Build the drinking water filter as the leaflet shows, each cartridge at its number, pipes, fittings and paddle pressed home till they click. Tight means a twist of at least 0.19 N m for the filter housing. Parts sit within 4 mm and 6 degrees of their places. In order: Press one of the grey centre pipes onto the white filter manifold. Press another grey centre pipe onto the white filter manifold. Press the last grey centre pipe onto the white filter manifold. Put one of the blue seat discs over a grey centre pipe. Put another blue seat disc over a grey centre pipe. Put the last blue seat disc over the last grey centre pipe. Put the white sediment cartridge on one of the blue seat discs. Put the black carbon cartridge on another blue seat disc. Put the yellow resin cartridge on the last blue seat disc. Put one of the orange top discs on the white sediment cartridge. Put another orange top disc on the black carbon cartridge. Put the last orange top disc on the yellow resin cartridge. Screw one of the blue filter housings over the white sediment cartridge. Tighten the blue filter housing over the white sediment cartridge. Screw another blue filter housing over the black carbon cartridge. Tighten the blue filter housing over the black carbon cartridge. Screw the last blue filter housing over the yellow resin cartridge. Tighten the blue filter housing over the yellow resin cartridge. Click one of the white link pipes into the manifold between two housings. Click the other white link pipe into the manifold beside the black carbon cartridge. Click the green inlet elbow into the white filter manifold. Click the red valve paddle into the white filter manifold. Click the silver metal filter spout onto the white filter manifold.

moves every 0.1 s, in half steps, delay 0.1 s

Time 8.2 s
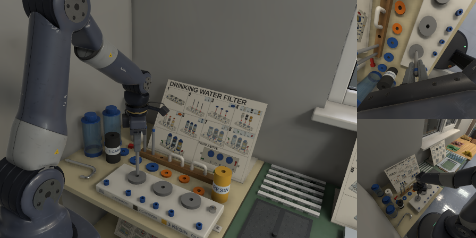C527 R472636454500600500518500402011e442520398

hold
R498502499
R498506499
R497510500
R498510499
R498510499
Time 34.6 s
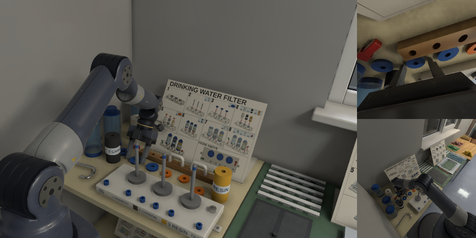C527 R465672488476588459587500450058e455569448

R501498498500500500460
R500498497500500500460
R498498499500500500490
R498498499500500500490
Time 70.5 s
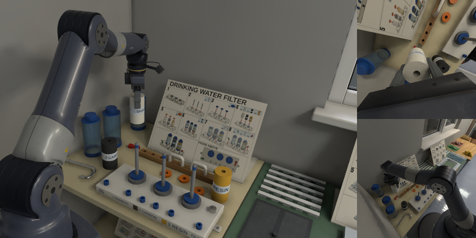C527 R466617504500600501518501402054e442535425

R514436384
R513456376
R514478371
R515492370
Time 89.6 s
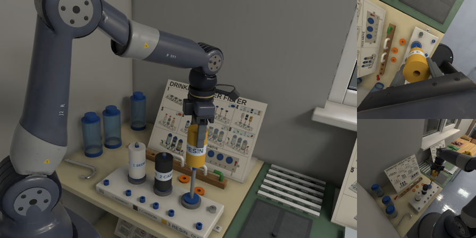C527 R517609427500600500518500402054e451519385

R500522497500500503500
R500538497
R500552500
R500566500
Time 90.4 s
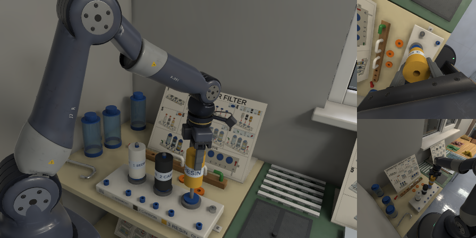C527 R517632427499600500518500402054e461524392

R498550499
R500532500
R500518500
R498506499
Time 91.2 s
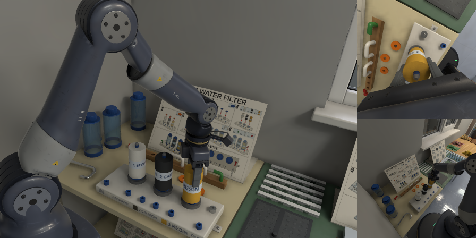C527 R517643427499600500518501402054e465527394

hold
hold
hold
hold
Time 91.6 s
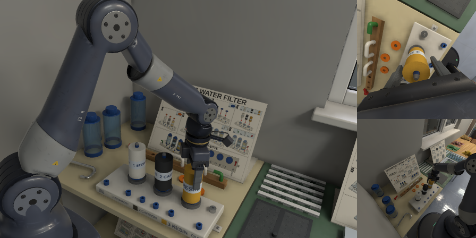C527 R517643427498600501518501402074e465527394

R500490500
R500474500
R500450500
R497424500
R490422515498498499478
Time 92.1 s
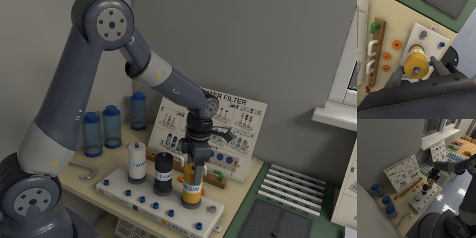C527 R517638427499600501518501402074e462525392

R480444542498494499500
R467472571500492500500
R454492594500490500500
R449516607500488500500
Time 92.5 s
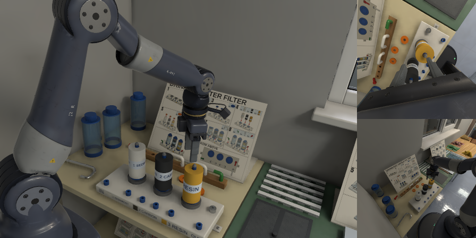C527 R512625439499600500522501402052e455523395

R448540609500488500500
R453562603500488500500
R457580591501490498500
R465594574503492500500
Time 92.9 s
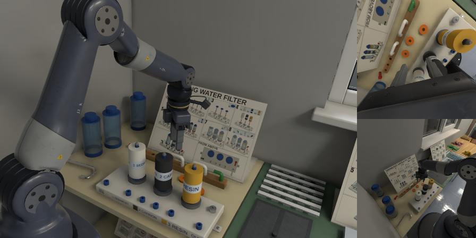C527 R501635462500600499531499405052e457530410

R477600548502494501500
R487604526
R495600509
R498582499
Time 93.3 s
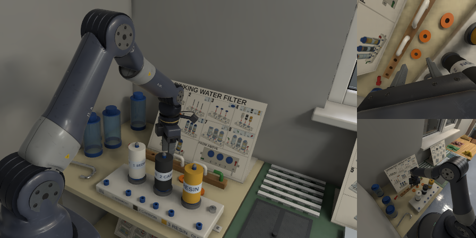C527 R497654471500600499534499406052e461538420

R500556497
R501530498
hold
R500500497
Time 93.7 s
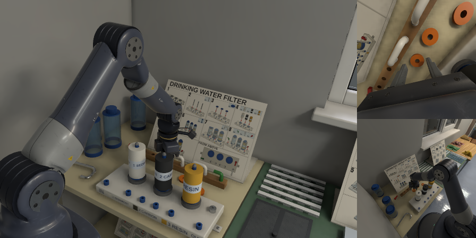C527 R497668471500600500534500406052e465545426

hold
hold
R500508497
R499518494
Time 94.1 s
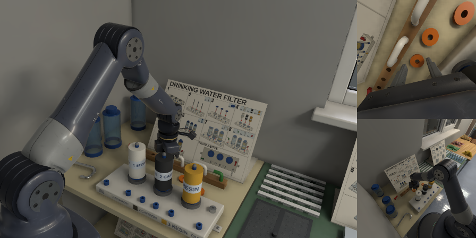C527 R497668471500600500534500406052e465545426

R499522494
R500520497
R500512497
hold
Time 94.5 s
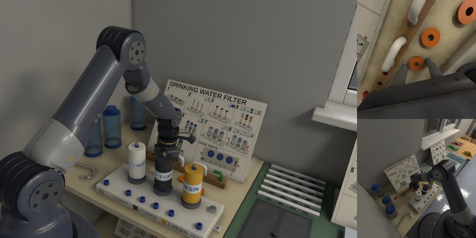C527 R497673471500600500534500406052e466547428

hold
R500498500501500498460
R500498500501500498460
R498498499500500500460
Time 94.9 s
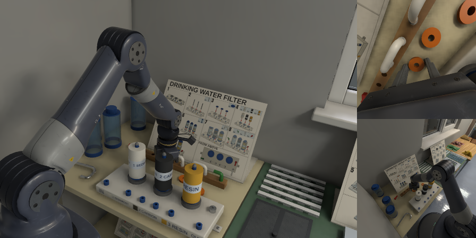C527 R497673471500600500534500406039e466547428

R500500497500500500460
hold
hold
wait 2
R500482497
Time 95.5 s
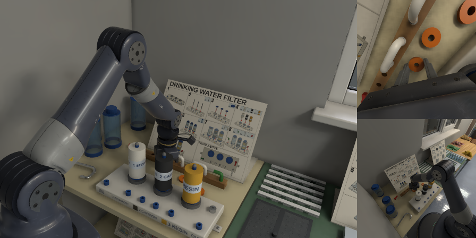C527 R497673471500600500534500406039e466547428

R500462497
R498432499
R498404499
R500390497
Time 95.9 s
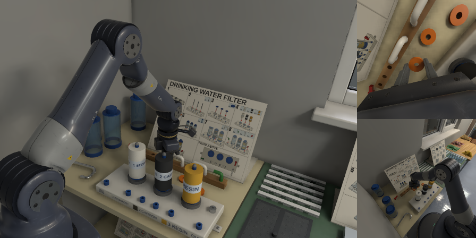C527 R496659471500600500534500406039e462540422

R500384497
R491384493
R477386484
R449404465
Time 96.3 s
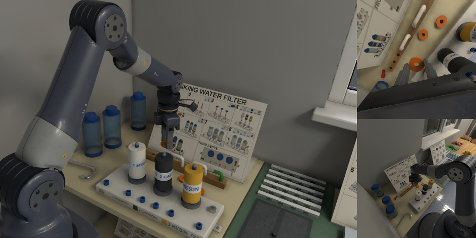C527 R494634469500600500534500406039e454529411

R424428445
R411460438
R413484439
R438506456
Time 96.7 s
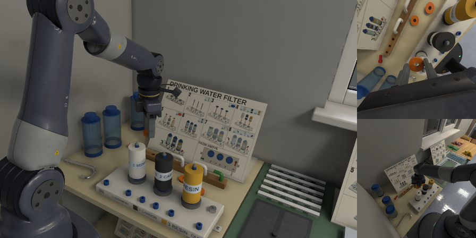C527 R477624457501600500534500406039e441519395

R464518474
R484516488
hold
hold
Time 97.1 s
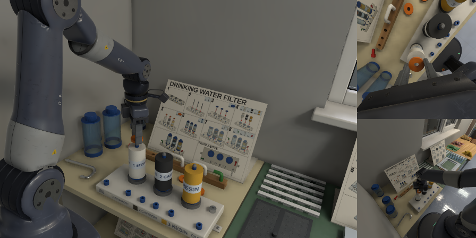C527 R472626454500600500534500406039e439518393

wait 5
R501508498
R501518498
R501522498
R501522498
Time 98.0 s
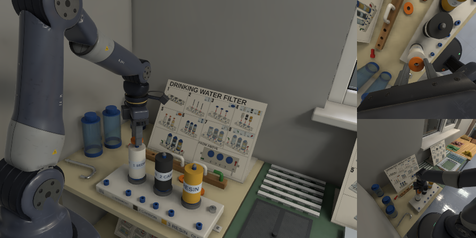C527 R472629454500600500534500406039e440519395

R500518497
R500512500
R500506500
hold
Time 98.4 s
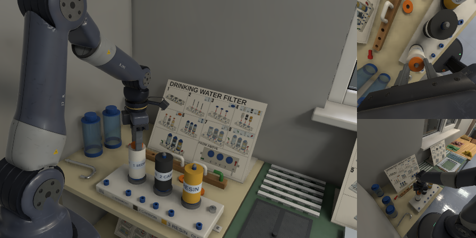C527 R472632454500600500534500406039e440519397

hold
R500500497500500500513
hold
hold
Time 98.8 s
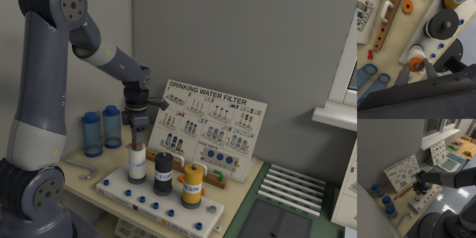C527 R472633454500600500534500406043e441519397

hold
R502496501
R507486501500498500500
R518476504500496500500
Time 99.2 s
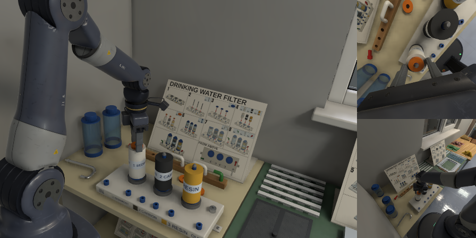C527 R472632454500600500534500406052e440519396

R550480511502488501500
R581494520500480500500
R604512526500476500500
R615528529500472500500
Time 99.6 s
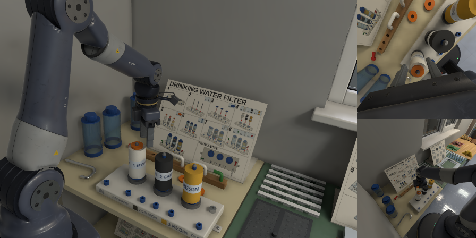C527 R482629457500600500542500409052e445521399

R615552529500472500500
R604576526500474500500
R579594519501480498500
R553600513501488498500
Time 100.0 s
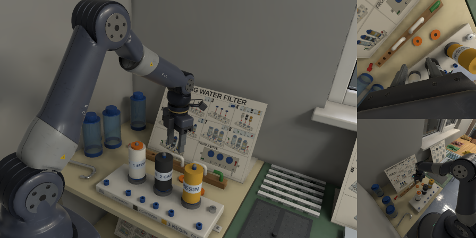C527 R508643463499600500561501421052e465535413

R526600505500494497500
R507594501
R498570499
R498542499
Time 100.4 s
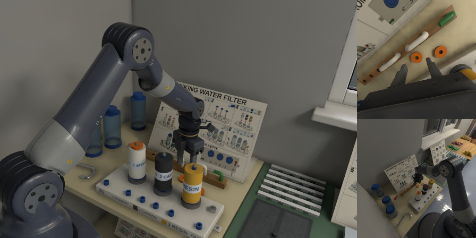C527 R514662465500600499564500423052e472545420

R498518499
R498506499
hold
hold
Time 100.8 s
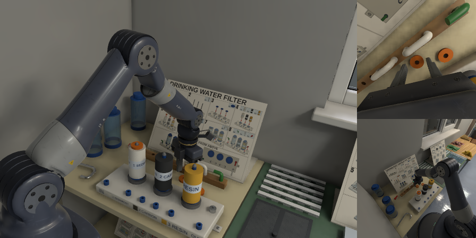C527 R514668465500600500564500423052e474548422

R498498499
hold
R497498498
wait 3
R500508497
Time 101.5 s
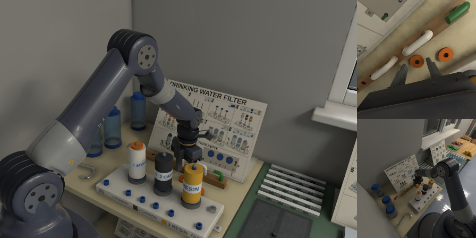C527 R513668464500600500564500423052e473547422

R499516494
R498522496
R500520497
R500512500
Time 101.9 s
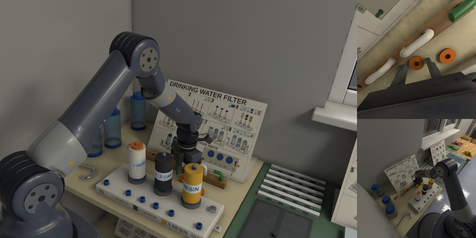C527 R513672464500600500564500423052e475550423

hold
R498498499
R500498497502500501460
R500498497502500501460
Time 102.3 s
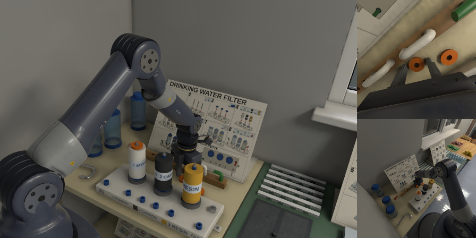C527 R513673464500600500564500423046e475550423

R498498499500500500460
R498498499500500500463
hold
hold
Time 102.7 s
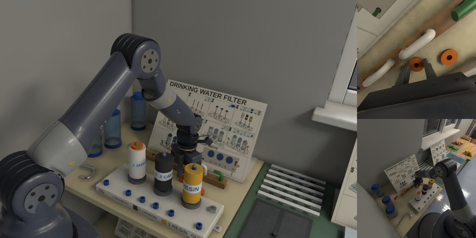C527 R513673464500600500564500423036e475550423

R500484500
R498462499
R498430499
R500404497
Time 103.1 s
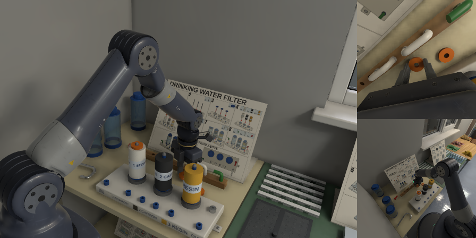C527 R513665464500600500564500423036e472545420

R500390497
R498384496
R493384489
R483386476
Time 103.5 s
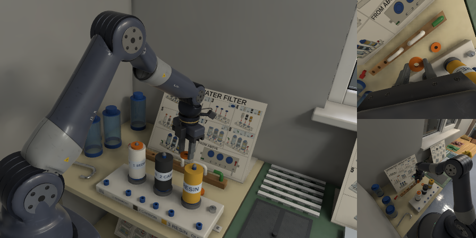C527 R513640463500600501564501423036e464534411

R463406450
R441428426
R433458414
R436486417
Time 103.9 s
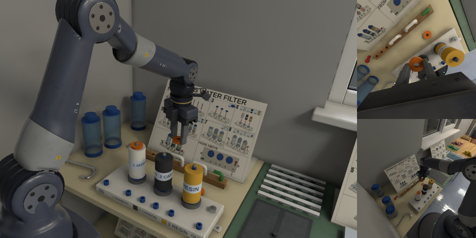C527 R502624450500600501564501423036e451522396

R452506437
R473516463
R488514486
R497506495
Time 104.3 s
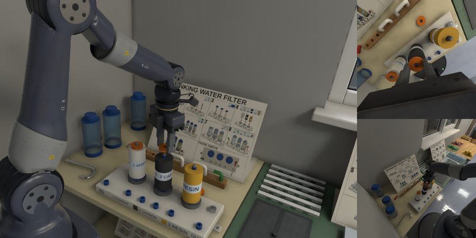C527 R495626440499600500564501423036e446519391

hold
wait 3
R502500501
hold
hold
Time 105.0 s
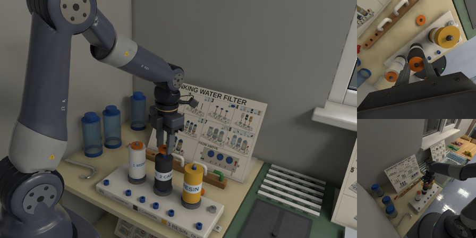C527 R495626441500600500564500423036e446519391

hold
R498508499501500498500
R498518499
R500522497
R501522498
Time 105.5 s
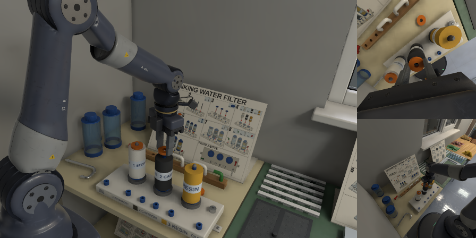C527 R495628441500600501564500423036e447519391

R500518500
R500514500
hold
R500502497
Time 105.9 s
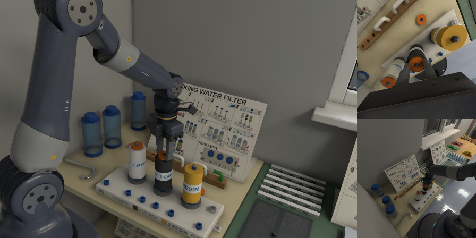C527 R495633441500600501564500423036e449520393

hold
hold
R500500500500500500516
hold
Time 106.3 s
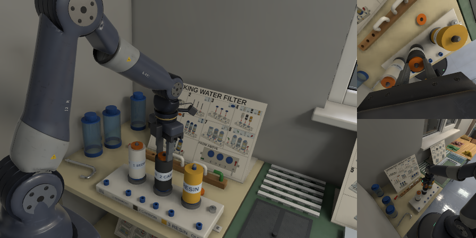C527 R495633441500600501564501423039e449520393

hold
hold
R501496498
R503474500
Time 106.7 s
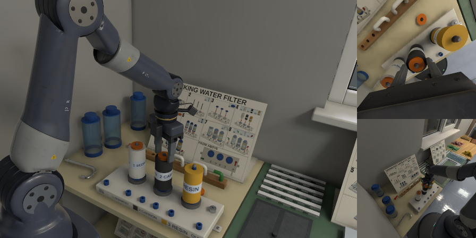C527 R495633441500600501564500423052e449520393

R512454501499500502500
R538464507494500508500
R566490516489500514500
R591518523484500518500
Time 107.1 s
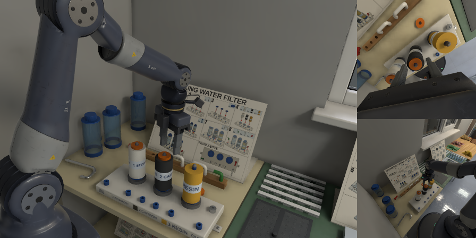C527 R503626443495600496564501423052e454522396

R603538525482500519500
R595566521484500518500
R575588518487500513500
R543600510494500508500
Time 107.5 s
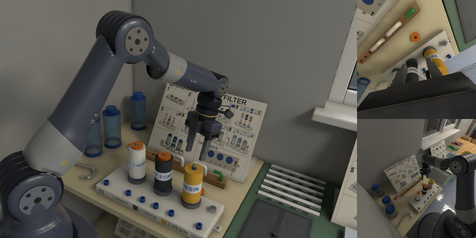C527 R521637447482597485564500423052e471536407

R518602504
R504598501
R500592500
R498570499
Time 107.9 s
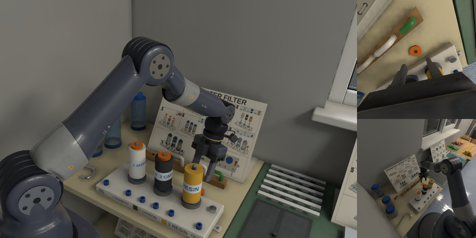C527 R525659448480597484564500423052e483550415

R498542499
R498518499500500500500
hold
hold
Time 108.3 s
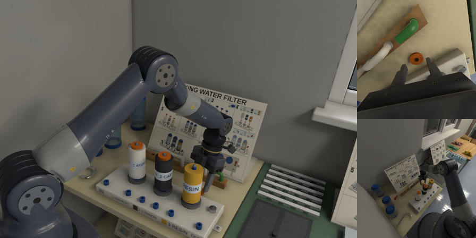C527 R525667448480597483564500423052e486556418

hold
hold
hold
R498498496
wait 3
R498508496
